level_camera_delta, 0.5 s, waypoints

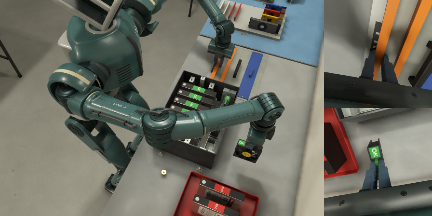R 286 843 460, 0 100 0, 38 0 93, 5. L 261 1001 979, 1 100 0, 91 -1 -41, 15. Base. Camera 1017, -1 81 58, 100 1 0

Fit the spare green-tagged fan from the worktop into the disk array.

R434430532501607500495 L500500500500500500485 B500500500
